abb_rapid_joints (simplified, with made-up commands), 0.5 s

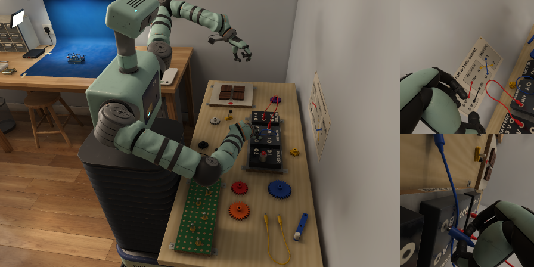R joints 70 23 -78 87 43 -27 -24, 512 135 76, 74 27 -61, -37 93 -3, 3, tips 16 27 91, 15 47 92, 5 38 52. L joints 79 122 -71 130 124 -32 1, 417 334 322, 25 -14 -96, -83 47 -29, 14, tips 14 -21 91, 14 -59 92, 5 -36 63. Torso joints 257. Base. Camera 460 -849 907, -17 75 -64, 98 17 -6
T_ROB_R: MoveAbsJ [70.2,23.3,-78.4,86.5,43.4,-27.4,-24.2], v10, fine, tool0;
T_ROB_R: g_MoveTo 2.7;
T_ROB_R: Set_thumb [16.2,27.3,90.6];
T_ROB_R: Set_index [15.5,46.9,92.1];
T_ROB_R: Set_middle [5.3,38.3,52.1];
T_ROB_L: MoveAbsJ [78.8,122.1,-70.9,129.6,124.5,-31.9,0.5], v10, fine, tool0;
T_ROB_L: g_MoveTo 14.2;
T_ROB_L: Set_thumb [14.3,-20.7,90.7];
T_ROB_L: Set_index [14.0,-58.6,91.5];
T_ROB_L: Set_middle [5.5,-36.4,62.6];
Set_torso [257.3];
Set_base [0.0,0.0,0.0];

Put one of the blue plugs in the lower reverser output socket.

T_ROB_R: MoveAbsJ [68.8,23.7,-77.8,88.0,42.1,-28.3,-23.6], v20, fine, tool0;
T_ROB_R: g_MoveTo 0.0;
T_ROB_R: Set_thumb [16.4,35.4,86.5];
T_ROB_R: Set_index [17.4,38.9,87.1];
T_ROB_R: Set_middle [5.4,37.8,52.5];
T_ROB_L: MoveAbsJ [78.8,122.0,-70.9,129.6,124.5,-31.9,0.6], v10, fine, tool0;
T_ROB_L: g_MoveTo 14.3;
T_ROB_L: Set_thumb [14.2,-20.4,90.5];
T_ROB_L: Set_index [13.9,-58.5,91.4];
T_ROB_L: Set_middle [5.5,-36.5,62.2];
Set_base [0.1,0.0,0.0];
